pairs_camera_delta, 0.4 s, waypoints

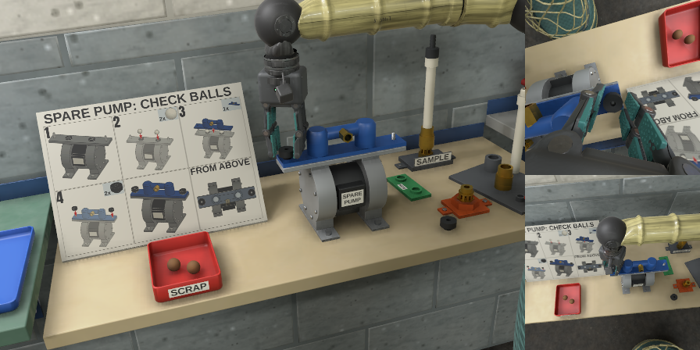R 46 -59 1042, 7 89 45, -96 -6 28, 37. Camera 1406, -8 -89 -45

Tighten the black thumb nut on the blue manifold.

position x=+0 y=+1 z=+0 rotation rx=-3.7 ry=-42.7 rz=-22.0
